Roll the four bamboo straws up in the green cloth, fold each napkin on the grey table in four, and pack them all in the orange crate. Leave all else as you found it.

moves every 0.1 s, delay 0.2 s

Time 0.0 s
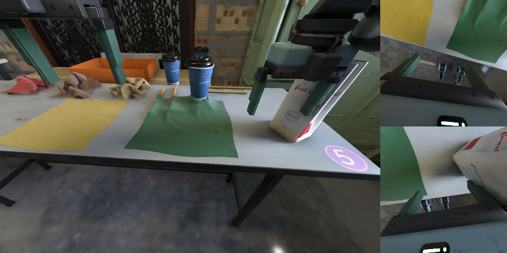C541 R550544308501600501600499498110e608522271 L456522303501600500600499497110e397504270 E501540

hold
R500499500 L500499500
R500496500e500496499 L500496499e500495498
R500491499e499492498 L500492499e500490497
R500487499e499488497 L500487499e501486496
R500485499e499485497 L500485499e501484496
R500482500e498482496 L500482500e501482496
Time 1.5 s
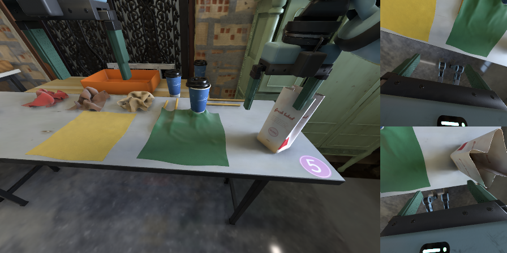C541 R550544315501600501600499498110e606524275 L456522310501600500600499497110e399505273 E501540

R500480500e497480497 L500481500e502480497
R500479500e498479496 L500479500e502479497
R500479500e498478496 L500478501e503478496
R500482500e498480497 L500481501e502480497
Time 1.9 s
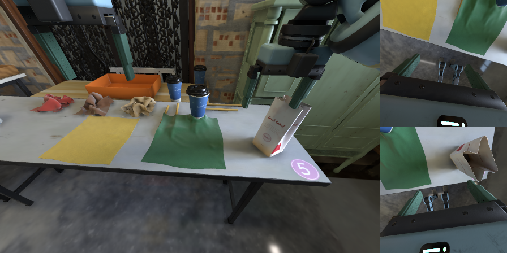C541 R550545318501600501600499498110e605525277 L456524313501600500600499497110e400507275 E501540

R500481500e498480497 L500481500e502480497
R500480501e498479497 L500480500e502479497
R500479500e498479497 L500479500e502479497
R500477500e498478497 L500478500e503478497
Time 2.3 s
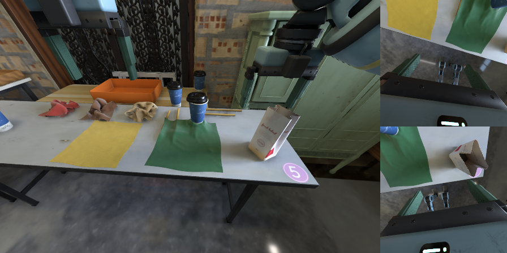C541 R550547321501600501600499498110e604526278 L456525316501600500600499497110e401507276 E501540

R500478500e498478497 L500479500e503478497
R500481500e498480497 L500481501e502479497
R500480501e498479498 L500479501e503479497
R500479501e498479498 L500479500e503480497
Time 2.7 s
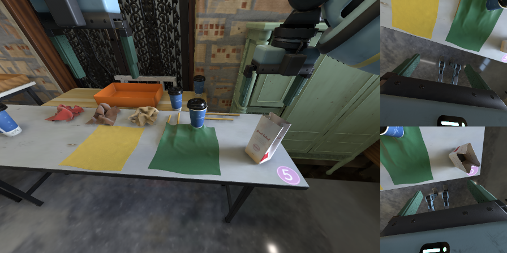C541 R550547324501600501600499498110e603526280 L456525319501600500600499498110e403508278 E501540

R500481500e498482498 L500482500e502482498
R500481500e498482498 L500481500e502481498
R500480500e499480497 L500480500e502479497
R500479500e498479497 L500479500e502479497
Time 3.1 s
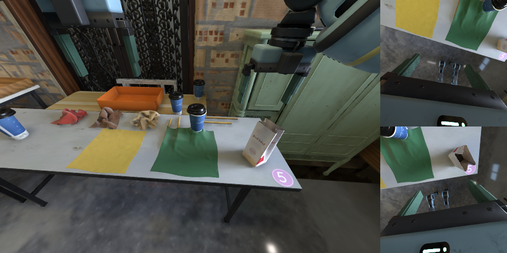C541 R550546326501600501600499498110e602525281 L457525321501600500600499497110e404507278 E501540

R500481500e499480498 L500480500e502480498
R500479500e498479497 L500478500e502479497
R500478500e498479497 L500479500e502479497
R500479499e498480497 L500480500e502479497
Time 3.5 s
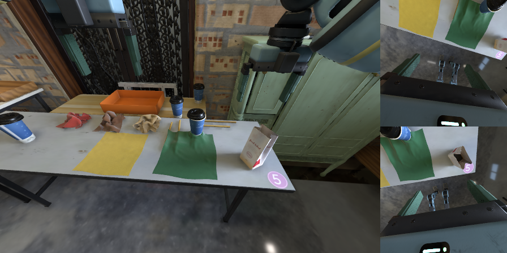C541 R550547329501600501600499498110e601525282 L457525324501600500600499498110e405506280 E501540

R500479500e498479497 L500479500e502479497
R500479500e497479497 L500478500e503479497
R500481500e498480497 L500480500e502480497
R500479500e497480496 L500480500e502480497
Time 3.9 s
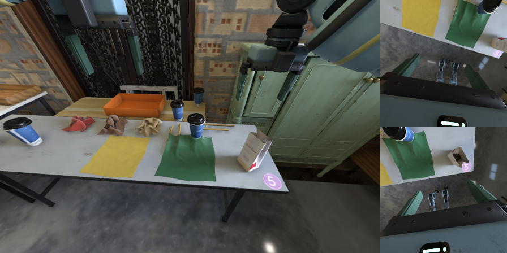C541 R550547331501600501600499498110e600526284 L457526327501600500600499498110e406507281 E501540

R500479500e497479496 L500480500e502479496
R500482500e497480496 L500482500e502480496
R500486500e498482495 L500485500e502481496
R500489501e498484495 L500488501e502484496
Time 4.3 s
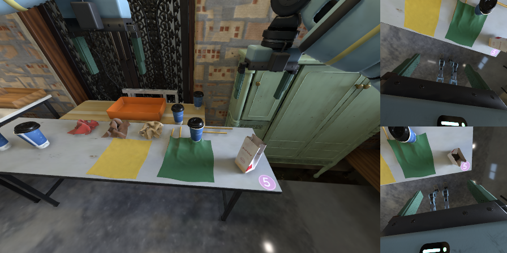C541 R550548336501600501600499498110e599528287 L457527331501600500600499498110e407509285 E501540

R500493501e497490497 L500493501e502490498
Re498496499 L500498501e502495501
R500500501499500500500 L500500501499500500500
L500500501
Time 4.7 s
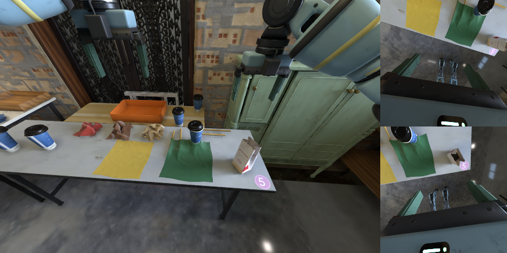C541 R551553341501600501600499498110e598531290 L457531336501600500600499498110e408512288 E501540

hold
hold
R500498499
E504500
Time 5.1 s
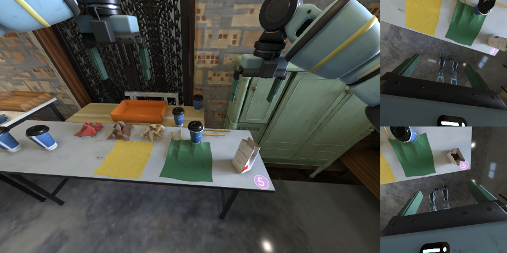C541 R551554342501600500600499498110e598532291 L457532338501600499600499498110e408513289 E501540

E522502
E552505
E586509
E614511
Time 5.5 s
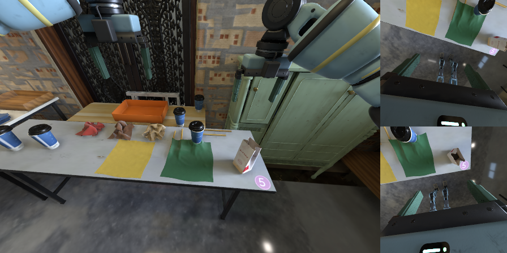C541 R553554341501600500600499496110e599531288 L460532338501600499600499495110e410513291 E502540

E631513
E634513
E622512
E595509
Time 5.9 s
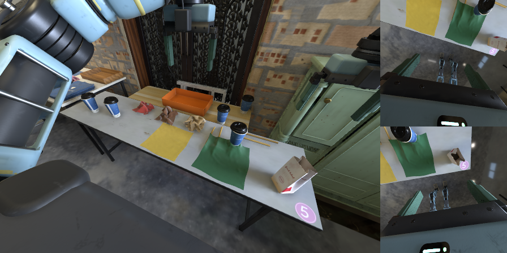C543 R589553316501600500592499461110e614531251 L501531346500600499592499461110e438512319 E523542

E559505
hold
hold
hold
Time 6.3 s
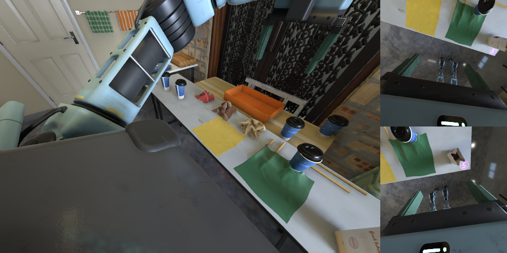C546 R622552259501600499560499420110e610529190 L560530330500600499560499420110e492511338 E553545

hold
hold
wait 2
B506500499
B516501498
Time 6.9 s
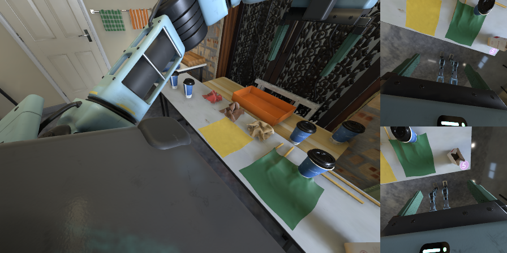C546 R623552255501600499557499418110e609529186 L564530328500600499557499418110e496511339 E555545

B529502497
B541502496
B551502495
B558503494
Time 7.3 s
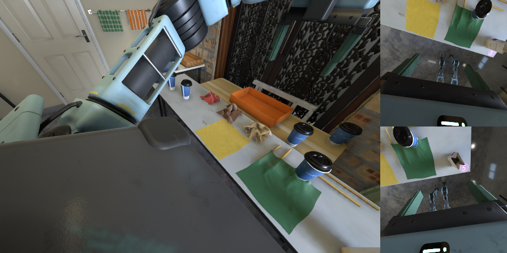C546 R623551255501600500557499418110e610530187 L564529328500600499557499418110e497511340 E555545

B562503493
B564503493
B563503493
B560503493
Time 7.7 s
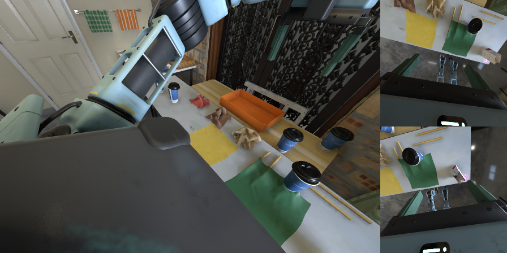C546 R623551255501600499557499418110e606529185 L564530328500600499557499418110e493511337 E555545

B554503494
B545502495
B535502496
B523501497
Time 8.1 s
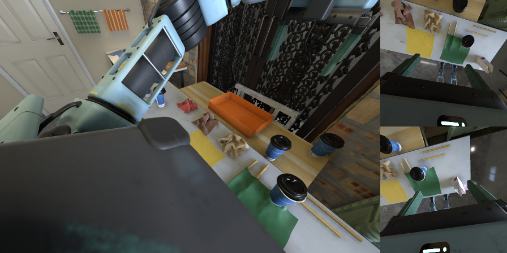C546 R623552255501600499557499418110e606529185 L564530328500600499557499418110e493510337 E555545

B510501499
hold
hold
L498499499
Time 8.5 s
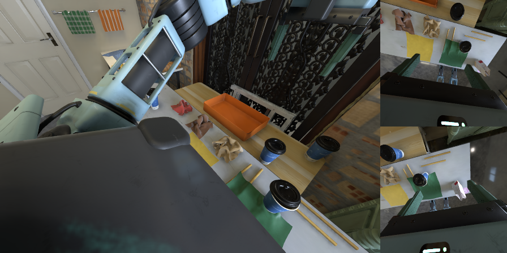C546 R623552255501600499557499418110e608529186 L564530328500600499557499418110e495510338 E555545

hold
hold
hold
hold
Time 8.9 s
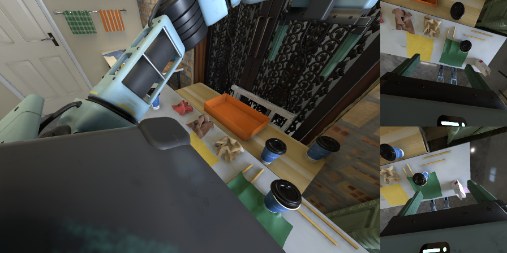C546 R623552255501600499557499418110e609529186 L564530328500600499557499418110e496511339 E555545

hold
E487500
E461501
E427501
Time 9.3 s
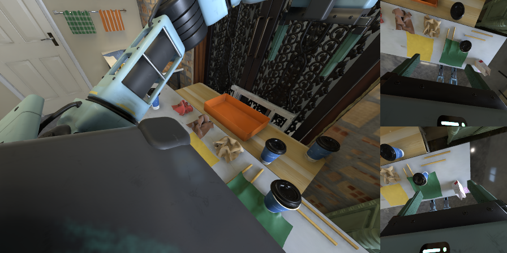C546 R623551255501600499557499418110e609529187 L564530328500600499557499418110e496511339 E555545

E396500
E375500
E368500
E376500
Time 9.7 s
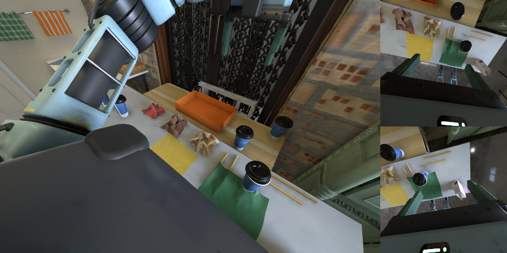C546 R608551292501600500580499440110e616529222 L530530343500600499580499440110e462511332 E537545

E399500
E434500
hold
hold
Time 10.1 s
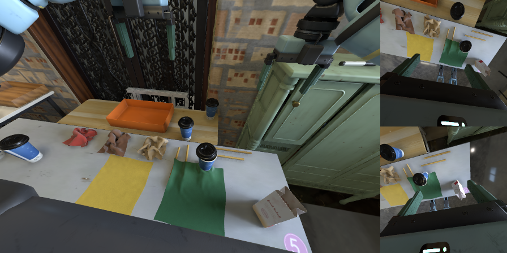C546 R568551334501600500598499483110e606529276 L474530344501600499598499482110e419511303 E510545

hold
hold
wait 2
R490512491e506498496 L496518498500500500495e488500495
R480524481e511494492 L493536496500500500490e477501490
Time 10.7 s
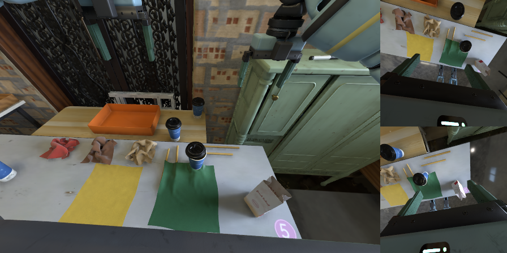C546 R555551341501600500600499494110e600529288 L461530340501600499600499494110e411510293 E503545

R476530476e511492492 L490543494e475508493
R477528476e507498495 L491542494500500500495e478516496
R477530477e504508500 L492543495e480520499
R477530477e501511502 L492542495500500500495e482519497
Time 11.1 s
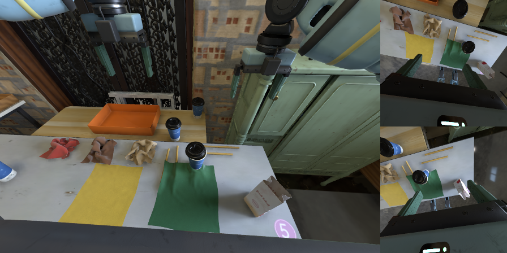C546 R549558336501600500600499494110e603527285 L459540339500600500600500494100e403512290 E503545

R477530477 L491541495
R477528477500501501500 L491541494500500500495
R477530476 L492542494
R477529477 L492541495500501500495
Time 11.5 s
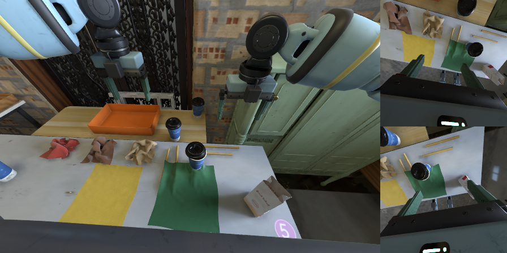C546 R538573324501600501600499494110e604531286 L455560336500600500600500494090e395520290 E503545

R477529477 L492542495e487517496
R477530477 L492541494500500500495e489514496
R479534477 L495538493
R480539478 L498536492500500499495
